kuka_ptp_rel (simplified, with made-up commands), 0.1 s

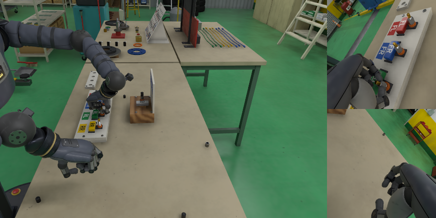R joints 95 107 -99 126 82 -48 6, 399 -419 124, 6 1 -100, 96 26 6, 15, tips 17 26 106, 17 68 108, 7 44 74, -10 40 66, -21 39 59. L joints 85 -3 -102 67 106 -114 -156, 450 5 40, -4 4 -100, 67 -74 -5, 3, tips 17 -33 106, 18 -58 108, 7 -45 63, -10 -43 56, -22 -42 51. Torso joints 655. Base. Camera 475 -926 621, 22 82 -52, 97 -24 3

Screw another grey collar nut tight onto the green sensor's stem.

R: GRIP(14.3)
L: GRIP(0.0)
